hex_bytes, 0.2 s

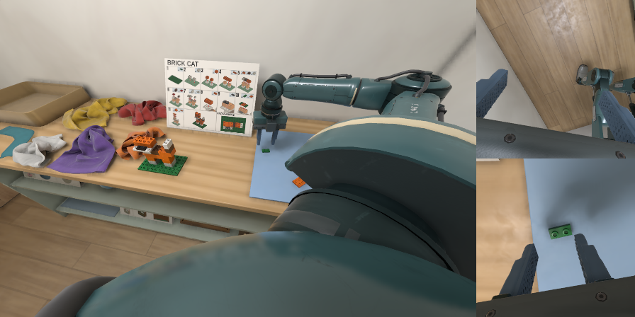R 108 401 478, 0 100 0, 100 0 3, 45. L -550 238 -185, 0 100 0, 72 0 69, 110. Base. Head -44 46. Camera 464, 0 72 69, 100 0 0

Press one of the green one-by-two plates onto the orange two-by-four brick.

807824841800800800966800800800800800800000800800800800800
